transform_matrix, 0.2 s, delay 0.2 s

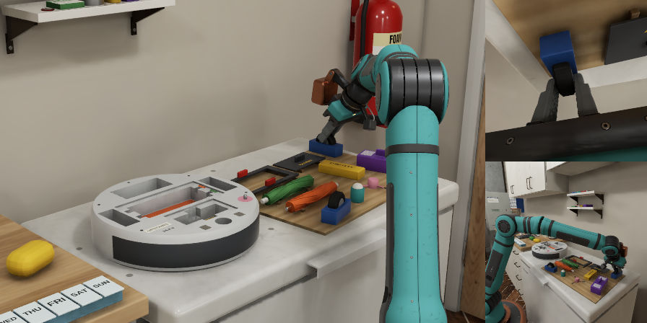R 708 -589 56, 57 2 -82, -3 100 0, 22. Camera -509 1039 684, 64 -69 -33, -73 -68 1
matrix: -0.819 -0.027 0.573 0.708 -0.021 1.000 0.018 -0.589 -0.574 0.002 -0.819 0.056; gripper: 0.022

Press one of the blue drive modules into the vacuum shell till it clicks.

matrix: -0.819 -0.027 0.573 0.708 -0.025 1.000 0.011 -0.589 -0.573 -0.005 -0.820 0.056; gripper: 0.000
